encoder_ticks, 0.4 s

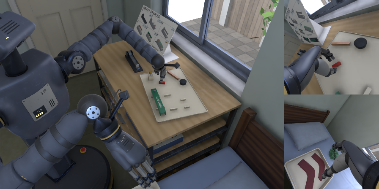R joints 98 18 -68 84 61 -98 59, 610 -38 310, 0 0 -100, 100 0 0, 96, tips 15 -12 123, 21 106 124, 4 106 125, -13 107 122, -28 104 102. L joints 16 100 -39 103 62 -86 127, 333 636 46, 0 0 -100, 36 -93 0, 28, tips 15 -26 125, 23 -69 126, 6 -69 126, -10 -40 66, -21 -39 60. Torso joints 602. Base. Camera 806 -273 880, -41 60 -69, 84 54 -3
3162,2250,1270,3005,2743,934,2720,96,15,-12,123,21,106,124,4,106,125,-13,107,122,-28,104,102,2233,3181,1600,3224,2758,1065,3493,28,15,-26,125,23,-69,126,6,-69,126,-10,-40,66,-21,-39,60,602,0,0,2048

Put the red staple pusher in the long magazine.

3162,2250,1270,3005,2743,934,2720,96,15,-12,123,21,106,124,4,106,125,-13,107,122,-28,104,102,2222,3157,1591,3212,2736,1077,3505,11,15,-35,125,24,-59,126,7,-59,126,-10,-40,65,-21,-39,60,602,0,0,2048
